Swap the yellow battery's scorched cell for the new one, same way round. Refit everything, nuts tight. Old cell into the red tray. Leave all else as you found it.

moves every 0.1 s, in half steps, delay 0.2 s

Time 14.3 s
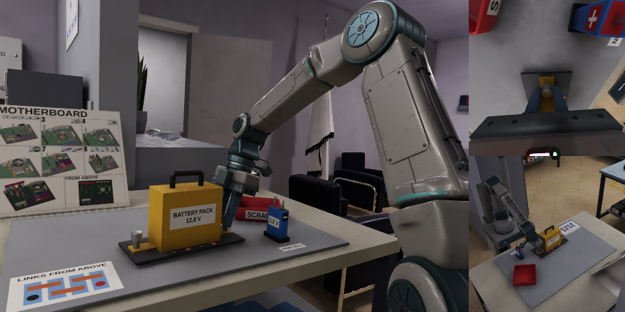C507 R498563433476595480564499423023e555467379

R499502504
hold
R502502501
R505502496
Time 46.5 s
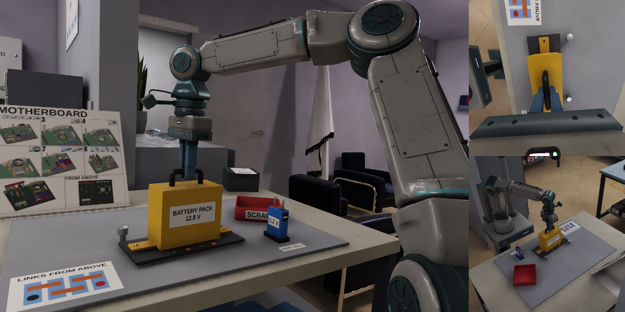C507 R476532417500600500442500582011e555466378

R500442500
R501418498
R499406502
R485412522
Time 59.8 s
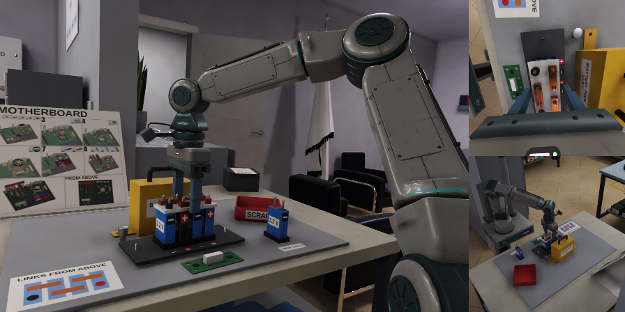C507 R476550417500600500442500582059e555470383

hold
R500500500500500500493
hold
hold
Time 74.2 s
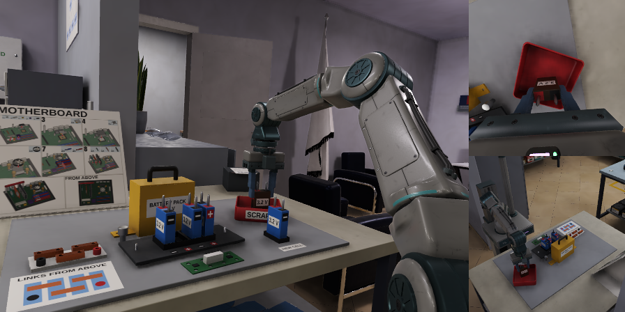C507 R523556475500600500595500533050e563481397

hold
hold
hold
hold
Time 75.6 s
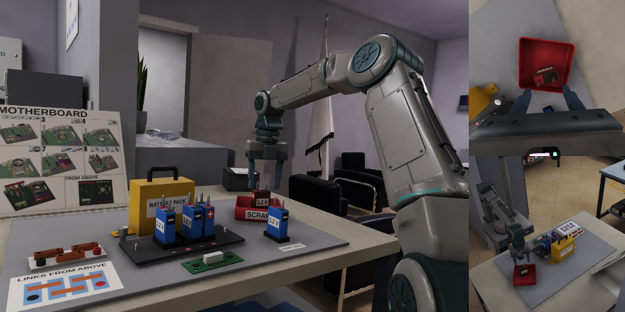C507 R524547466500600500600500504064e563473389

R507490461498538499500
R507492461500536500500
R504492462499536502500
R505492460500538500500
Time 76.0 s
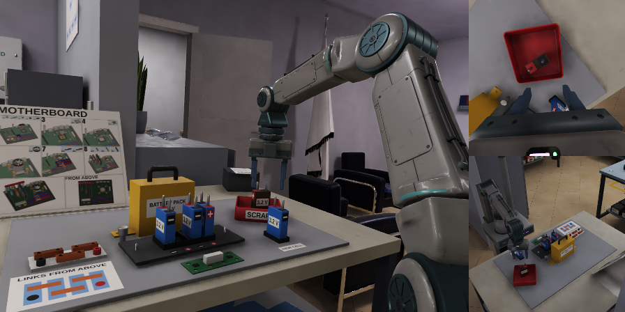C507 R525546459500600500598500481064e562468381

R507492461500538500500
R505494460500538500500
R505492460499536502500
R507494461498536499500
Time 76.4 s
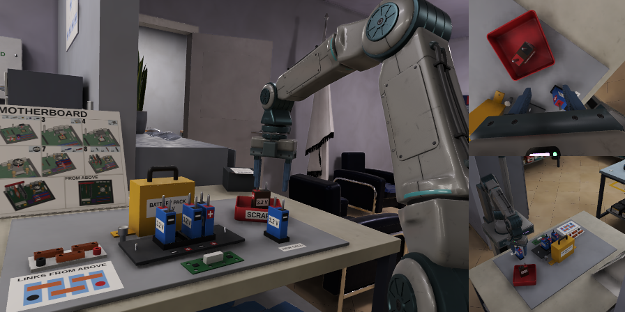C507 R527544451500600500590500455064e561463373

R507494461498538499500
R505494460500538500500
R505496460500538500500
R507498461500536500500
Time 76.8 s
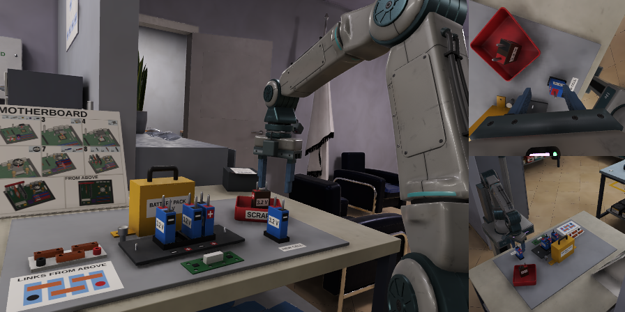C507 R528543443500600500575500433064e560459364

R505498465500534500500
R505498472500528500500
R503500478500520500500
hold
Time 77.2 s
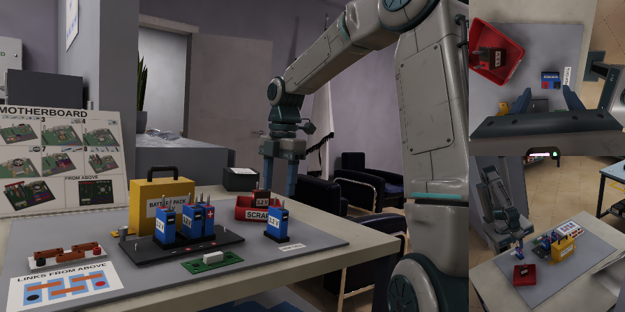C507 R529542435500600500555500417064e559457357

R501500498500504500500
hold
R500500500
hold
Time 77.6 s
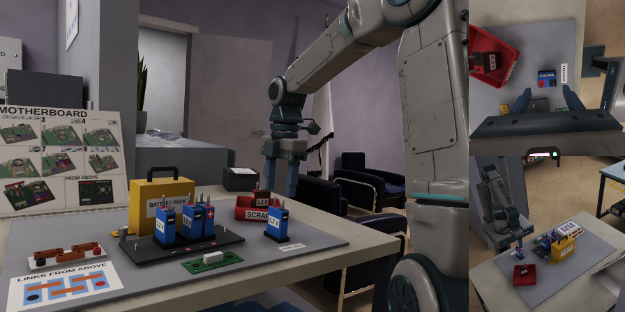C507 R529543435500600500552500415064e559456356

hold
hold
R500508500
R500518500
R500532500
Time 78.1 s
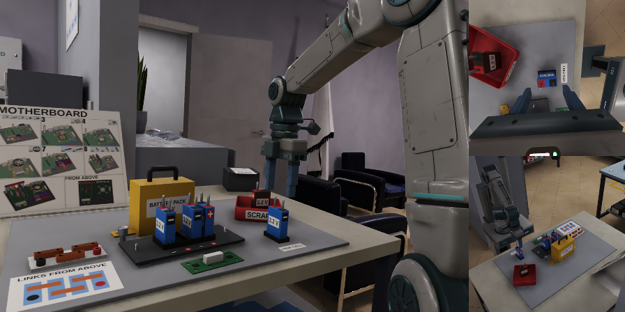C507 R529543434500600500553500415064e559456356

R500542500e507508519
R500548500
R503546499
R500536500
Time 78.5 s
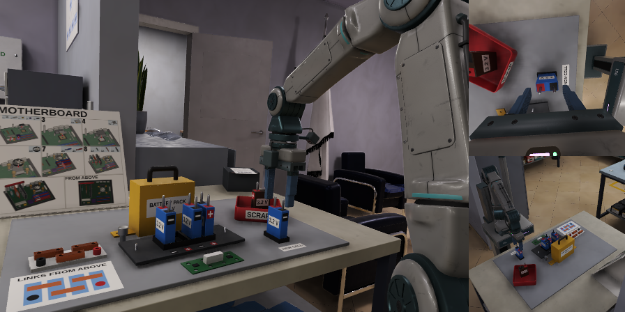C507 R529551434500600500553500415064e560457359

R500526500
R500514500
hold
hold
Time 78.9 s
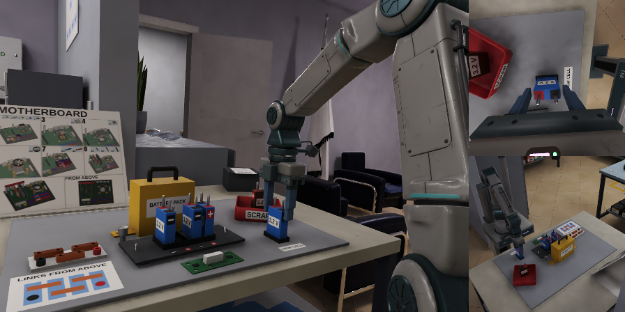C507 R529557434500600500553500415064e560458361

R500500500500500500493
hold
R500500500500500500493
hold
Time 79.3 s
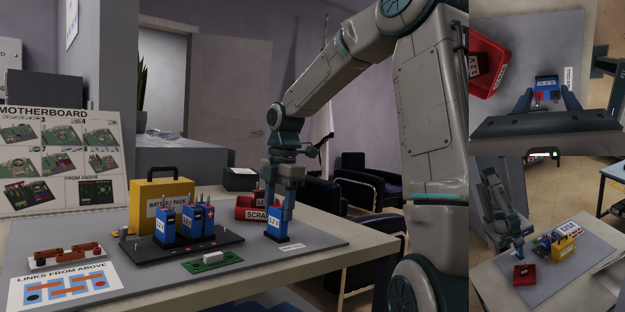C507 R529557434500600500553500415050e560458361

R500498500500500500493
hold
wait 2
R500492500
R500484500
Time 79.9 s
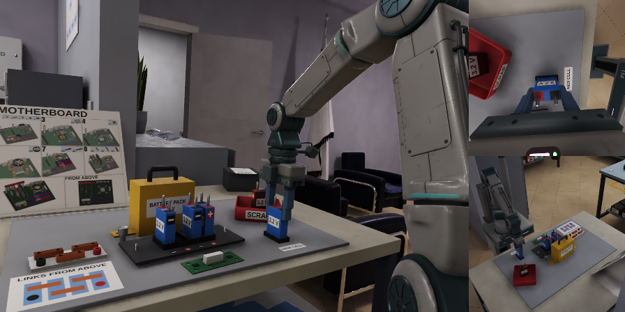C507 R529557434500600500553500415050e560458361

R500474500500498500500
R496468499500494500500
R488468497500482500500
R481472492500470500500
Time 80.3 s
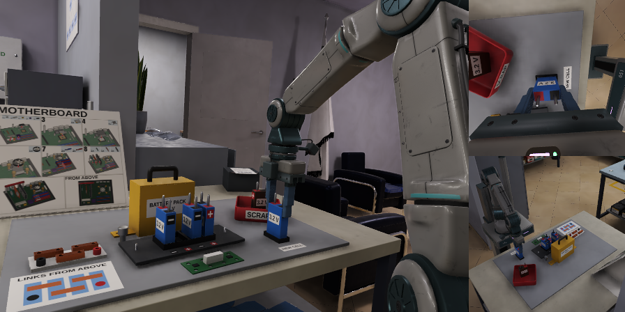C507 R529553434500600500553500415050e560458360

R478474493500462500500
R477476492500460500500
R477478492498460499500
R477480492498460499500
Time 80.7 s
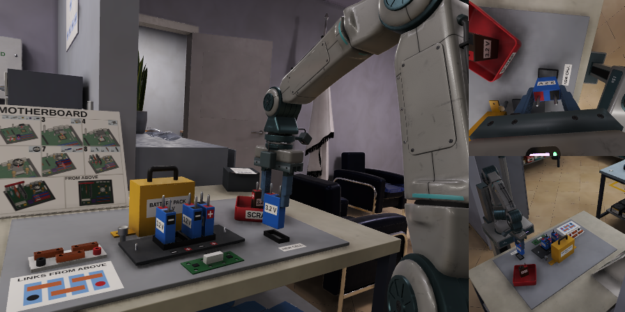C507 R525548433500600500570500429050e559457358

R476480493499460502500
R477480492499462502500
R477480492500462500500
R477480492500460500500
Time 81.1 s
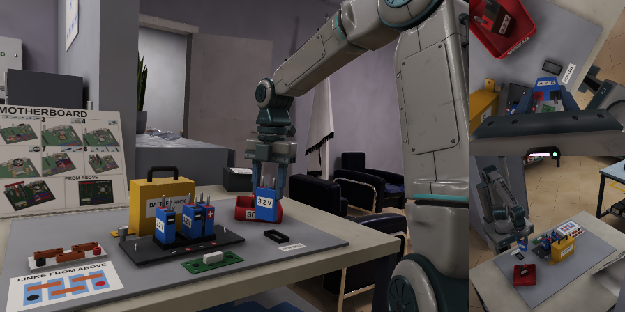C507 R520544432500600499587500452050e559457357

R477480492500460500500
R477480492500460500500
R477480492500460500500
R474480492500462500500
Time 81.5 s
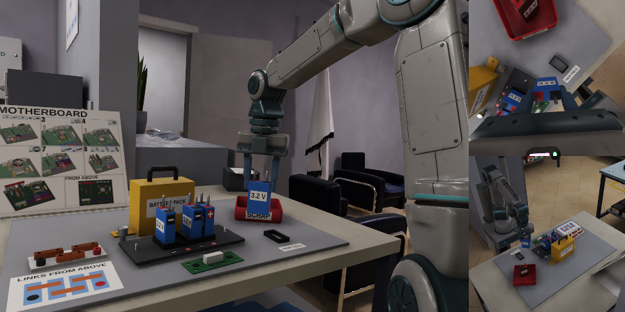C507 R516540430500600500597500477050e558457356

R477480492500462500500
R477480492500460500500
R477480492500460500500e504500505
R477480492500462500500
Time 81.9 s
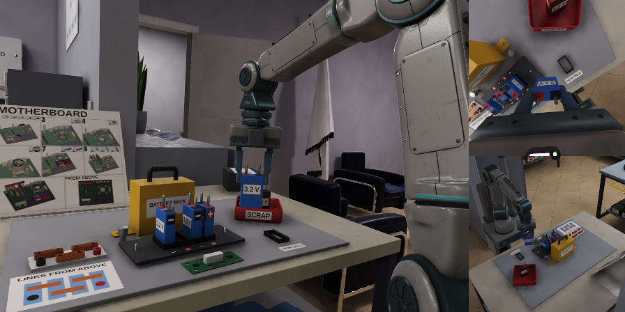C507 R511536428500600500600500506050e557457356

R478480493500462500500
R476480493500460500500
R475482490500460500500
R477484492500460500500
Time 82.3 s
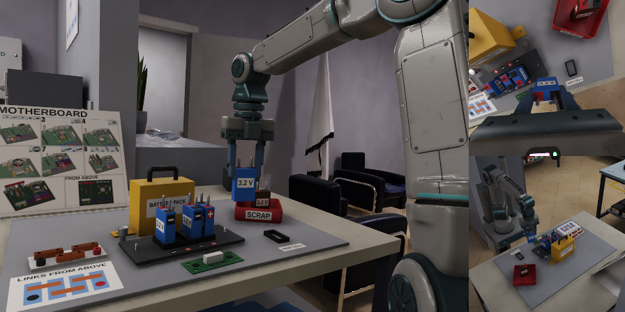C507 R506532427500600500594500533050e558457357

R477484492500462500500
R477486492500462500500
R477488492499460502500
R477490492500460500500
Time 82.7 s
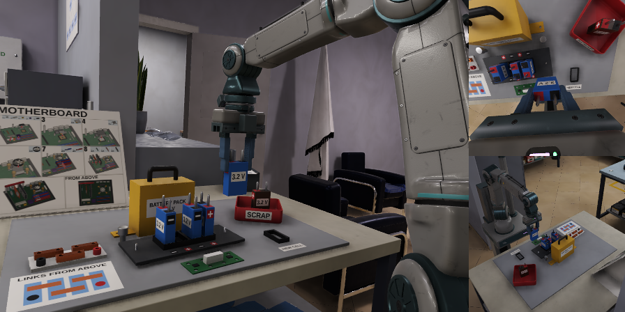C507 R501528425500600500582500558050e557457358

R477492492500460500500
R476494493500460500500
R476494493500462500500
R478496493500462500500
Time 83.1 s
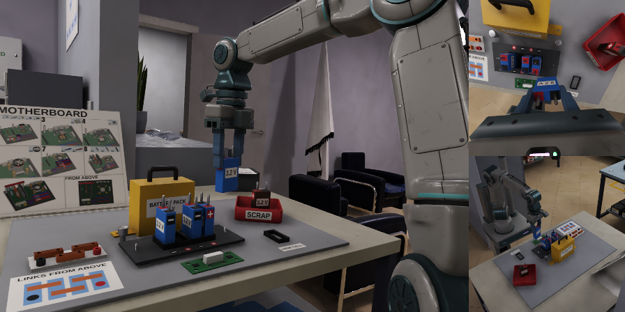C507 R496527423500600500562500579050e556458360

R477498492500460500500
R477498492500460500500e500508517
R477498492500462500500
R478498493500462500500
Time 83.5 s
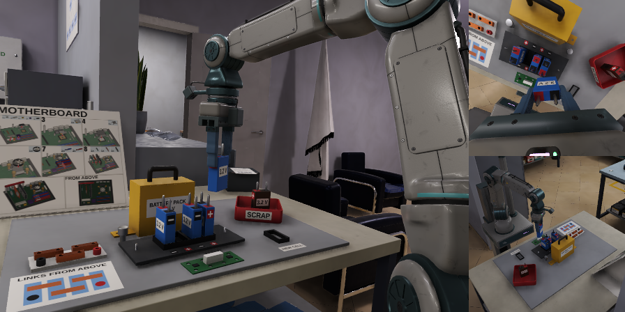C507 R491526422500600500537500593050e556459362

R477500492500460500500
R475500490500460500500
R477500492500460500500
R477500492499460502500
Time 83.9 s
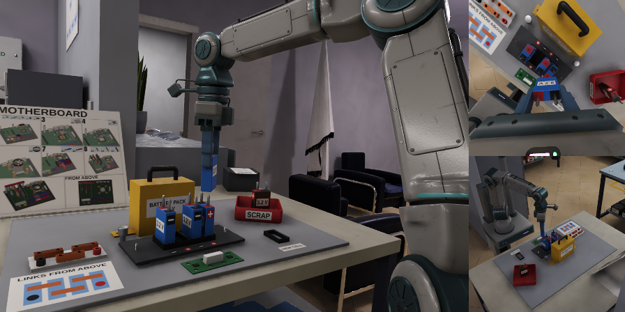C507 R486526420500600500510500599050e555460365

R476500493500462500500
R476500493500462500500
R477500492500460500500
R477500492500460500500
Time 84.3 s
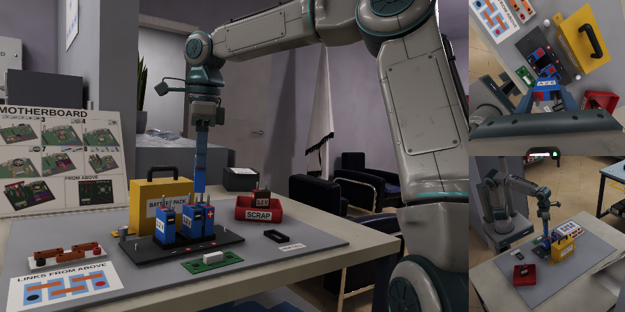C507 R481526418500600500479500598050e554462369

R477500492500460500500
R477500492500462500500
R483500493500468500500e498510521
R487500494500476500500e498508518
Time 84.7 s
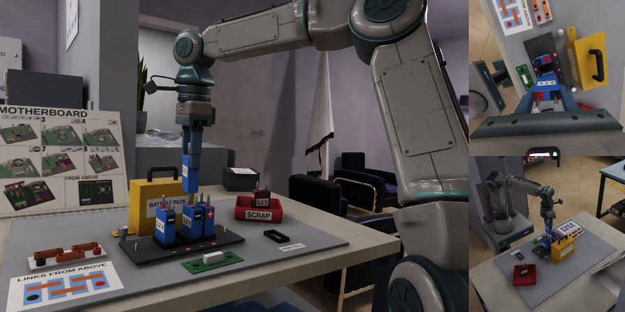C507 R477527417500600500455500590050e552463372

R494500498500488500500
hold
R498498499
hold
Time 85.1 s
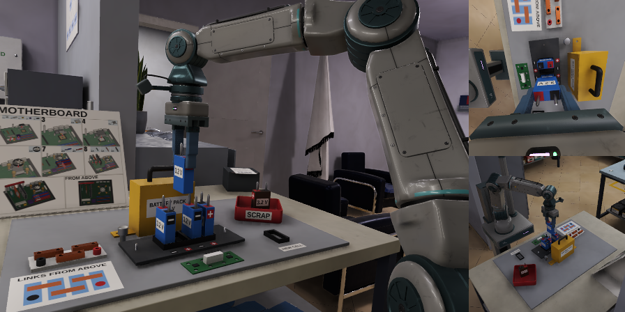C507 R474527416500600500443500582050e552464374

hold
hold
hold
R498506499500498500500
R495518497
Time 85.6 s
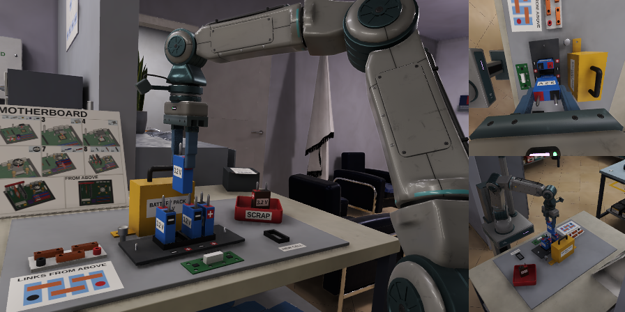C507 R474527416500600500443500582050e552464374

R495534497
R497546498
R501554498
R501556498
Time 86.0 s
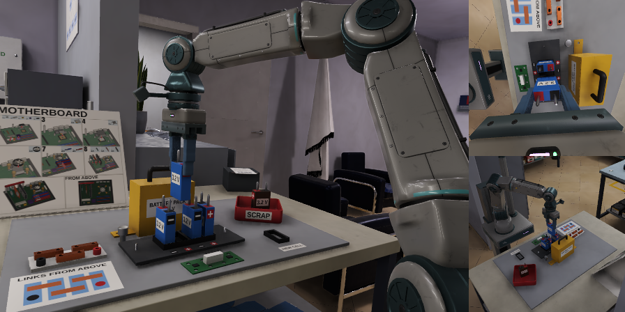C507 R473533415500600500443500582050e551465376

R500556500
R500554500
R500548500
R500536500
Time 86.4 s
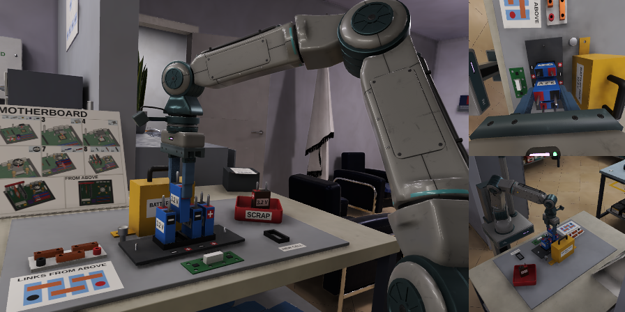C507 R473545415501600500443500582050e551467378

R500522500
R500514500
R500510500
R500508500
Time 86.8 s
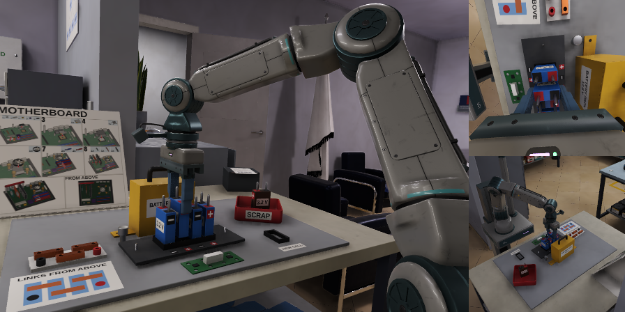C507 R473551415500600500442500582050e550468380

R500510500
R502512501
R502512501
R500508500
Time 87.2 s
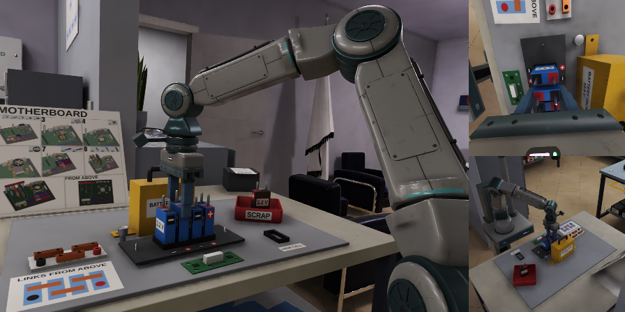C507 R473553415500600500443500582050e550468381

R500504500
R500502500
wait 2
R500500500500500500514
hold
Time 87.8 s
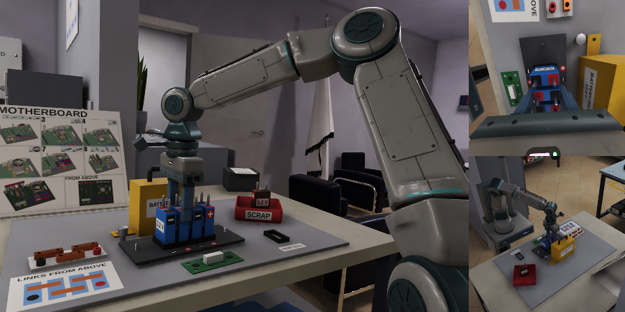C507 R473554415500600500443500582050e550469381

hold
hold
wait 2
R500490500
R500478500
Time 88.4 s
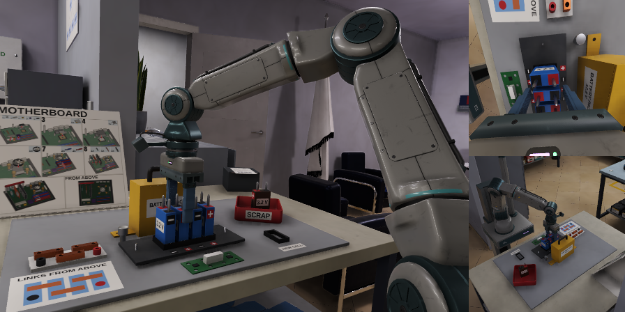C507 R473554415500600500443500582064e550469381

R495458497
R484444492500500500503e498496492
R456440480
R431452470
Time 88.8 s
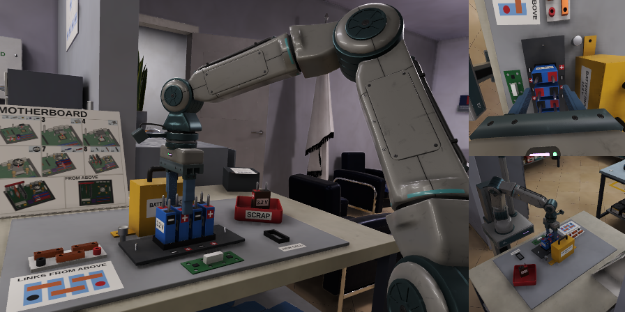C507 R472547414500600500442500582065e550467379

R411484460500498500500
R404518457
R404540457
R404548457
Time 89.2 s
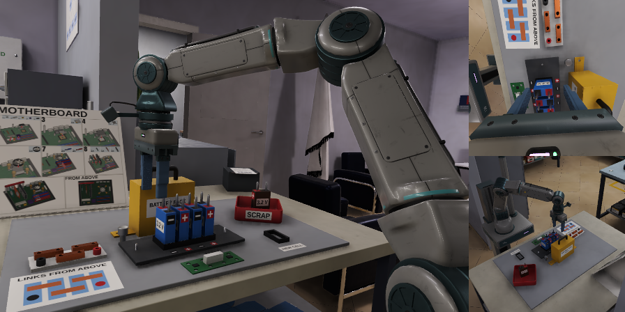C507 R455542407500600500442500581067e539471381

R405550458
R410548459
R422540465
R437532472499498502500
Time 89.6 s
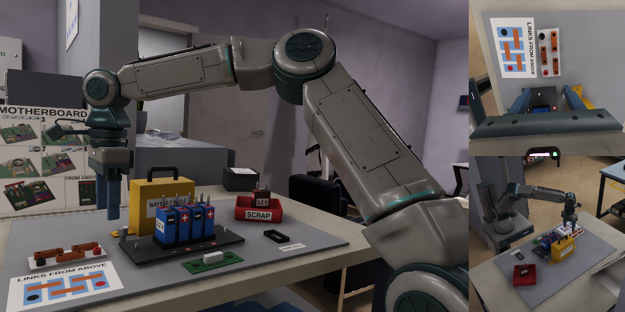C507 R436552398501600500442500581067e522480383

R456522480
R473514489
R489506495
hold
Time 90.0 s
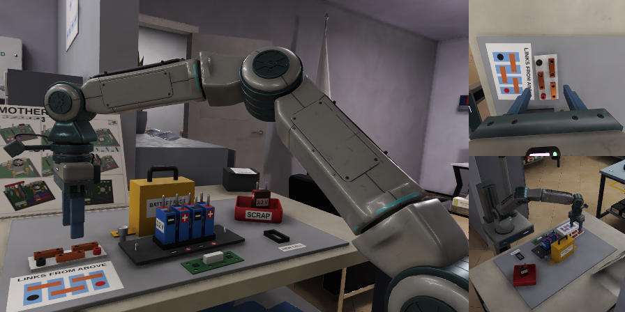C507 R426558393501600500441501581067e512486382

R500500500
hold
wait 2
R500506500e500504507
R500516500e499508509
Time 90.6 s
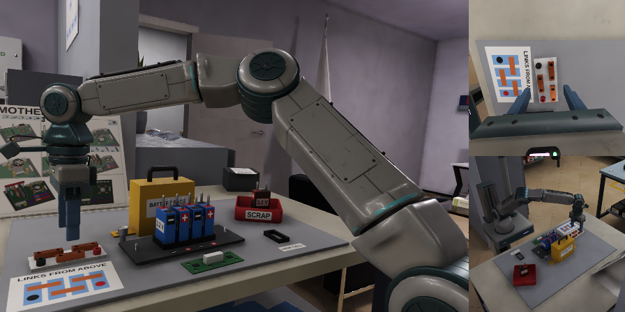C507 R426558393500600500441500581067e512486382

R500530500e499510509
R500538500
R500542500
R500542500
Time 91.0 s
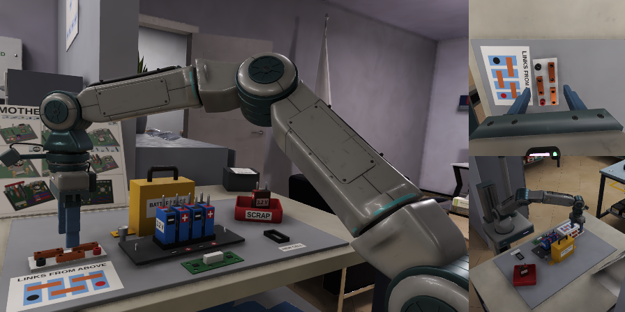C507 R425564393500600500441500581067e512488384

R500534500
R500522500
R500510500
hold
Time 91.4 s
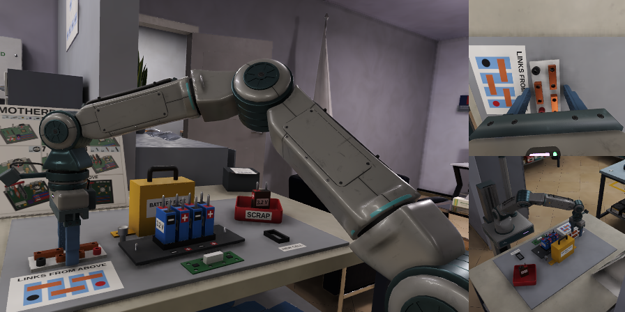C507 R425570393500600500441500581067e511490385

hold
R502500501500502500493
hold
R500500500500500500493
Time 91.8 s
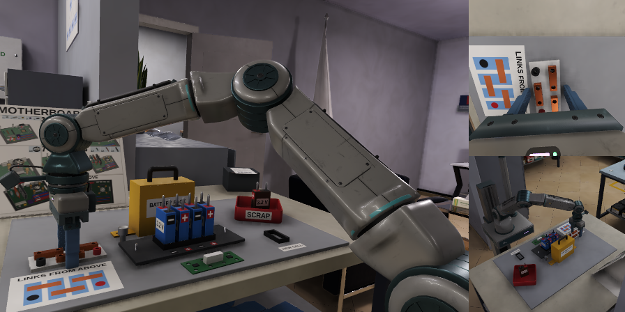C507 R425571393500600500442500581060e510490385

hold
R500500500500500500493
hold
R500500500500500500493
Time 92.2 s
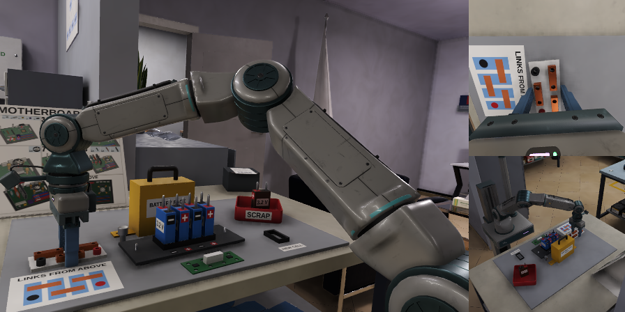C507 R425571393500600500442500581053e510490385

R500500500500500500504
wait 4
R503490499
R506480502
R517462507
R529450515
R541440518
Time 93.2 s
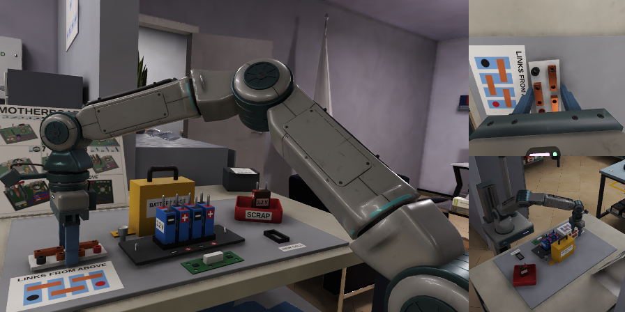C507 R427567394500600500442500581053e512488385

R549436521
R552434523
R552436523e550468497
R552438523
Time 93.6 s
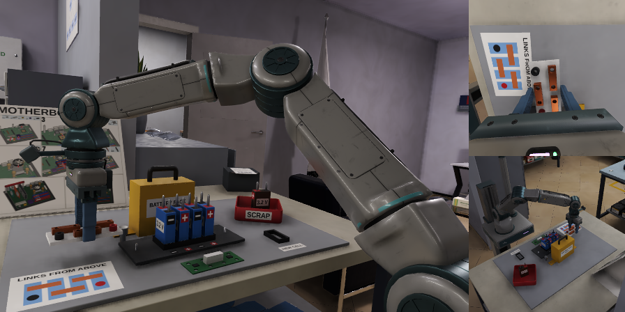C507 R436555398500600500442500581053e522480383

R555440525
R560448529
R565460529
R571476534
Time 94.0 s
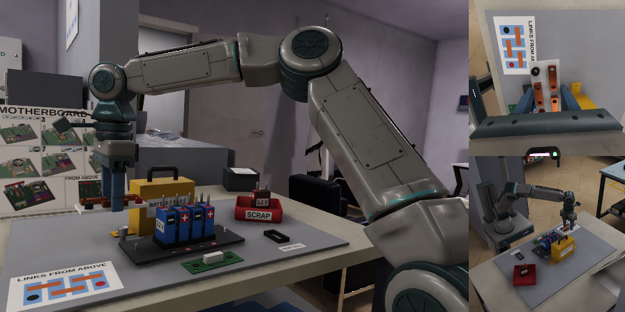C507 R447543403500600500442500581053e532474382

R576488534
R578498535500502500500
R575500536
R570502532e548488494
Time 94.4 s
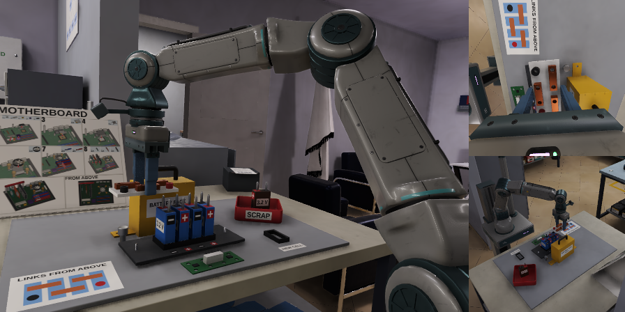C507 R460539409500600500442500581053e544469379

R560502529
R546502521
R528500512
R512500503
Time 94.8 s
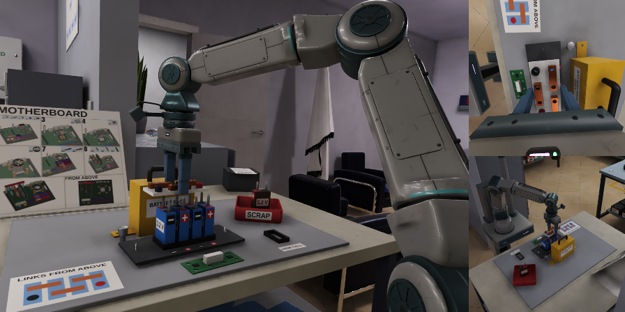C507 R475540416500600500442500582053e553466377

R503500502
hold
hold
hold
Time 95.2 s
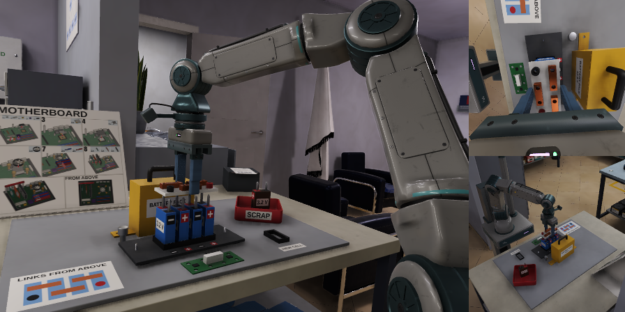C507 R476540417500600500442500582053e553466377

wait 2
R500502500
R500506500
R500510500
R500510500
R500510500
